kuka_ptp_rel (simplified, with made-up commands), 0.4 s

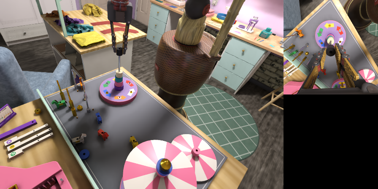R joints -19 -1 32 102 0 47 -61, 510 159 282, -1 0 -100, -99 17 1, 26. Torso joints 250. Camera 638 780 618, -29 -66 -70, -95 29 12

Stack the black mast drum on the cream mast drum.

PTP_REL {A1 0.02, A2 0.63, A3 0.64, A4 0.02, A5 -0.01, A6 -1.26, A7 -0.01}
GRIP(20.6)
